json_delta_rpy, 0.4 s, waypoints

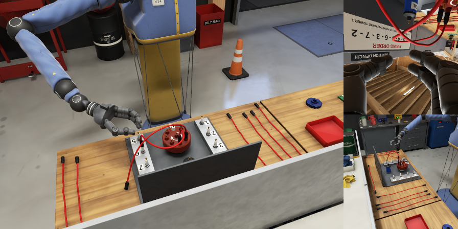R 847 -367 277, 64 74 -19, -76 65 -4, 30, tips 0 -27 177, 15 26 178, -15 26 178. Base. Camera 1603 -412 1003, -72 20 -67, 30 95 -4

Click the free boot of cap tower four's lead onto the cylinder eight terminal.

{"arm": {"position": {"x": 50.1, "y": -109.3, "z": -91.2}, "rotation": {"roll": -8.5, "pitch": 3.2, "yaw": 16.5}, "thumb": {"thumb_x": 0.0, "thumb_y": -0.7, "thumb_z": 0.1}, "index": {"index_x": 0.0, "index_y": 0.0, "index_z": -0.1}, "middle": {"middle_x": 0.0, "middle_y": 0.4, "middle_z": 0.4}}}
